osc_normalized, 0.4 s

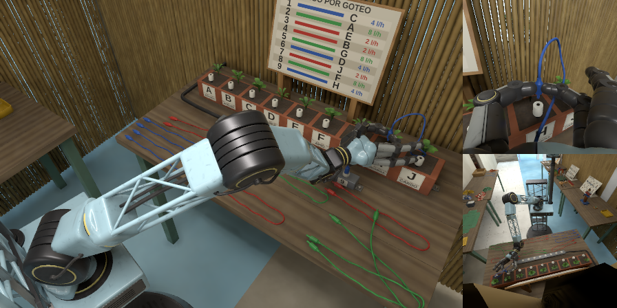R 991 -271 167, 97 -26 1, -26 -97 0, 6, tips 0 -17 157, 30 94 176, 0 12 159, -30 95 176. Base. Camera 120 -594 953, 42 56 -72, 76 -65 -6

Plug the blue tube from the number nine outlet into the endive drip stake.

[0.001, 0.000, -0.027, 0.020, 0.024, 0.000, 1.00, 0.000, 0.042, -0.036, 0.000, 0.007, 0.000, 0.000, -0.058, -0.046, 0.000, 0.007, 0.000, 0.000, 0.000, 0.000]
